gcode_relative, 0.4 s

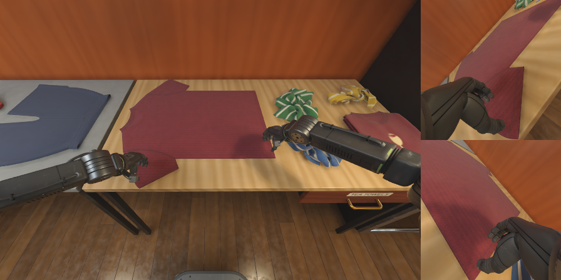R 594 -241 827, 0 1 -100, 95 30 1, 43, tips 13 11 105, 18 68 105, 4 67 105, -10 68 102, -23 69 92. L 467 252 826, 0 0 -100, -98 19 0, 44, tips 13 -11 105, 18 -68 105, 4 -68 105, -10 -69 102, -23 -70 92. Base. Head 0 49. Camera 132 0 1381, 66 0 -75, 0 -100 0

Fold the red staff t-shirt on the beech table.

T1 G91 G1 X-2.6 Y-3.8 Z-16.5 A0.0 B0.0 C0.0 S43.8
T2 G91 G1 X-3.0 Y-0.9 Z-15.6 A0.0 B0.0 C0.0 S44.6
